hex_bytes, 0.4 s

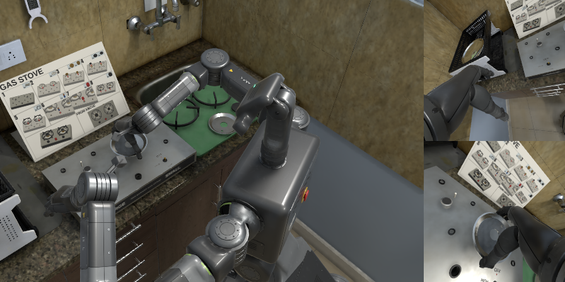R -225 1083 996, -2 100 2, -69 -3 73, 96, tips 15 -21 118, 21 113 120, 4 115 121, -12 111 119, -28 105 102. L -282 928 605, 0 100 0, 89 0 -45, 96, tips 15 12 123, 21 -106 124, 4 -106 125, -13 -107 122, -28 -104 102. Base. Camera 2039, 4 72 69, 100 -6 0

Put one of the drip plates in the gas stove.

C728E77CC8058164EF000800800800800800800800800800800800800800800800800800800800800800000800800800800800800800800800800800800800800800800800800
